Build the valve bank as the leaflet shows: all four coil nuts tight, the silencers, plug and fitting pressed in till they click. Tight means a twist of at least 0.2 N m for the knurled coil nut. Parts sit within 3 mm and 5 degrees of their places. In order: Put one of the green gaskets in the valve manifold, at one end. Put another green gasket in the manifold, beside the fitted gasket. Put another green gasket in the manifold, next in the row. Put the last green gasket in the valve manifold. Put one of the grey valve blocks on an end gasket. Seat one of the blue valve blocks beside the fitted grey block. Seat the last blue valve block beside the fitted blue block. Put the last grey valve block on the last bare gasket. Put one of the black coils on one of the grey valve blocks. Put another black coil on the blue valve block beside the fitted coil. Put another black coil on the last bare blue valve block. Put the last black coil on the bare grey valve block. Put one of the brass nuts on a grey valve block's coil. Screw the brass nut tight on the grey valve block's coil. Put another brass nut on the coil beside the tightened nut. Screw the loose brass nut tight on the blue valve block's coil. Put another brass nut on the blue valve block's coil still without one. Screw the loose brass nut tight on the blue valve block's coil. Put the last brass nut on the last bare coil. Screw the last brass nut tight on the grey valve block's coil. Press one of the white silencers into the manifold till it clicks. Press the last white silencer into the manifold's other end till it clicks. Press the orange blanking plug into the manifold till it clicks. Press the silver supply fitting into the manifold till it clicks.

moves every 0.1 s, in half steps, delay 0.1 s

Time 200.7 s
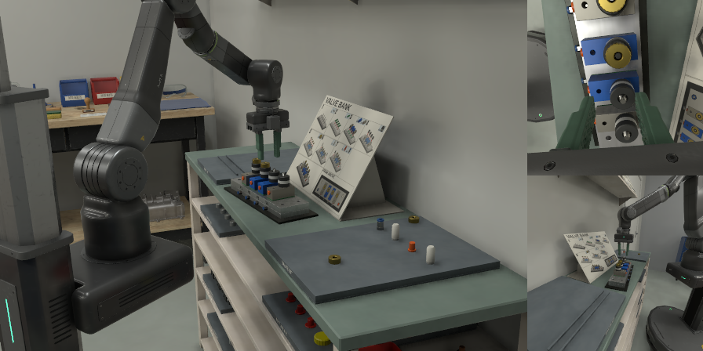C516 R499608651500600500588500547039e444494601

R529516395500458500500
R529516395500458500500
R527514393498458499500
R527514393498458499500
R529514395498458499500
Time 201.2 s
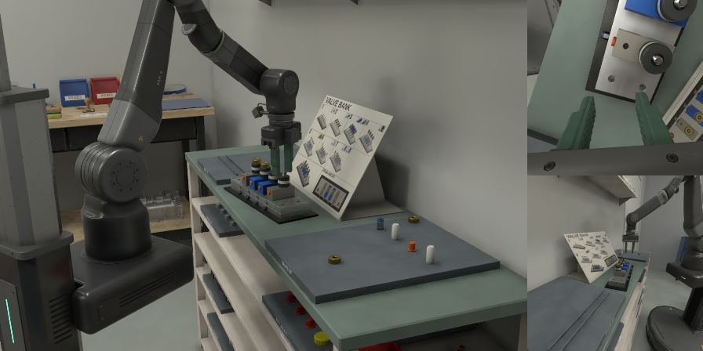C516 R508612622500600501563499578039e447490589

R529514395498458499500
R529514395500458500500
R529516395499458502500
R529516395497458500500
R528516396498458499500
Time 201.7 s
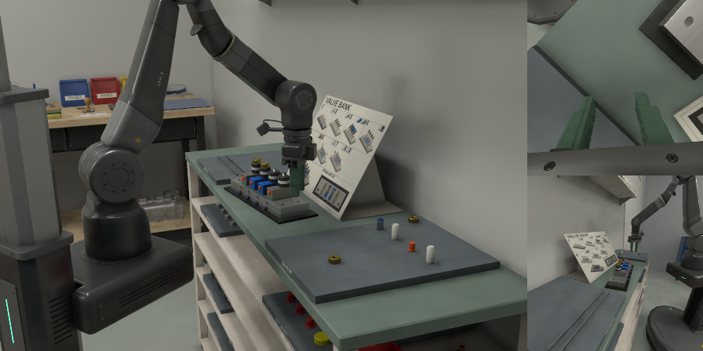C516 R516616593500600501527499596039e454490579

R528514396498458499500
R529514395498458499500
R530516396498458499500
R530516396498458499500
R528514399498458499500
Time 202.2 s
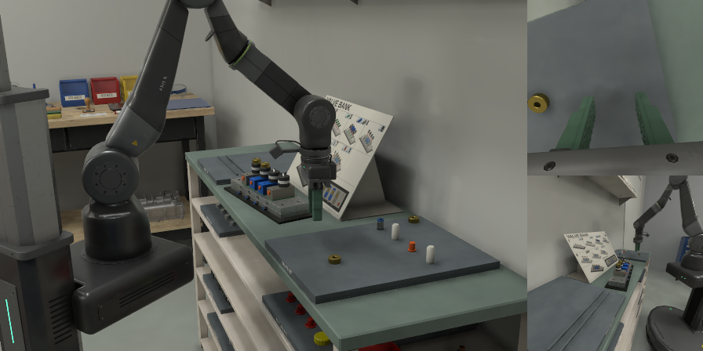C516 R524621563500600501486499599039e463493568

R526516405498462499500
R521520424498470499500
R514522447497478500500
R507514475497488500500
R501504493
